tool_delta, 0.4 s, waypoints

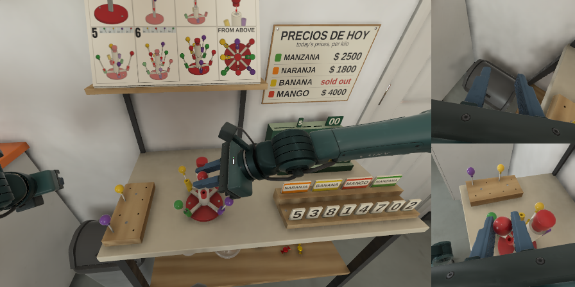R -34 302 292, -78 57 25, 9 -31 95, 24. L -440 361 323, -35 65 68, 89 0 46, 37. Base. Head -5 35. Camera 499, 0 58 82, 100 0 0

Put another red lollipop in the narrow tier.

R497499502501499501495 L500500500 B500500500
